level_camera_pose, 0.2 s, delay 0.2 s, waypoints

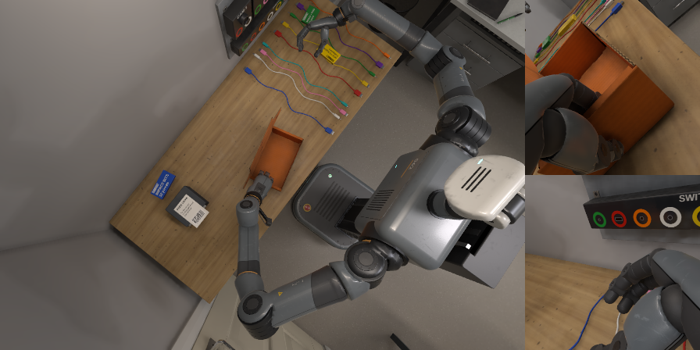R 177 1097 559, -29 62 -73, -93 0 37, 45, tips 16 16 123, 26 78 124, 6 78 124, -15 78 121. L 4 1216 56, -7 99 9, -51 4 -86, 4, tips 17 -47 122, 25 -69 124, 6 -67 124, -14 -65 121. Base. Camera 2068, 0 100 8, 100 0 0
R544774390471562427407500537045t500500500i500500500m500500500r500500500 L501804264493599509449504414004t500500500i500500500m500500500r500500500 B500500500

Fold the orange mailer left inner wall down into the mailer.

Rt500499500 L491804276492599509450504414000t505472483i499518494m500509497r500504499
